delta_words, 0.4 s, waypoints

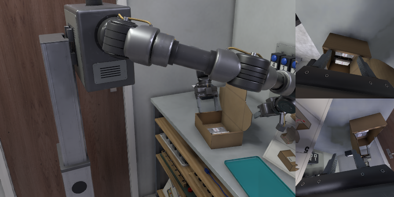R 471 525 1032, -12 65 75, -99 0 -16, 46. L 300 616 1292, 8 88 -47, 99 0 16, 80. Base. Camera 707, -1 39 92, 100 4 0

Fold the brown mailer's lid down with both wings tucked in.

R left 37 down 2 near 1 tipaway 0 open 4 L right 2 down 15 away 1 tipaway 1 open 1
